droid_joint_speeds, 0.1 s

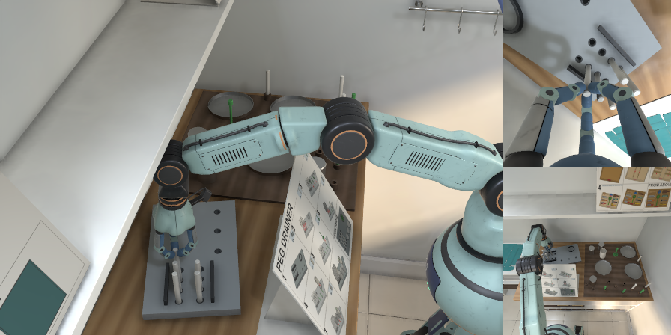R joints -13 57 45 -1 70 -101, 676 152 127, 6 1 -100, -40 92 -1, 6, tips 0 -11 146, 9 5 145, -10 5 146. Torso joints 310. Base. Camera 324 1054 1148, 15 -76 -64, -98 -17 -2

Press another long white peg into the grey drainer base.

[0.00, 0.05, 0.02, 0.00, -0.07, 0.00, 1.00, 0.000, 0.000, 0.000, 0.000, 0.000, 0.000, 0.000, 0.000, 0.000, 0.000, 0.000, 0.000, 0.00]
